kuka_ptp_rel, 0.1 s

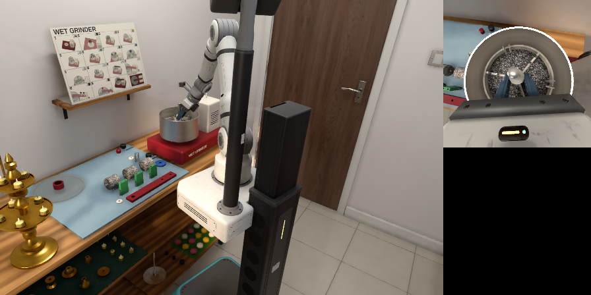R joints 25 23 119 59 29 -102, 572 -137 985, 48 24 -85, 44 -90 -1, 30. Torso joints 522. Base. Camera -656 809 1611, 62 -64 -46, -69 -72 6

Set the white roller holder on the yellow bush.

PTP_REL {A1 0.01, A2 0.51, A3 0.12, A4 1.04, A5 -0.29, A6 -1.19}
GRIP(0.5)
